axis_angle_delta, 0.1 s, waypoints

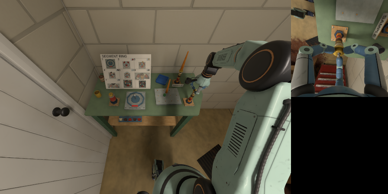R 549 -61 159, 0 0 -100, 98 -22 0, 24, tips 0 -22 132, 17 10 133, -17 10 132. Base. Camera 43 223 713, 57 10 -82, 18 -98 0

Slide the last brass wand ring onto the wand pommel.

position: 0.0 0.0 0.0; rotation: -0.64 0.42 0.65 0.3; gripper: 2.9; index: 0.3 0.1 0.0; middle: -0.3 0.1 0.0
base: 0.0 0.0 0.0
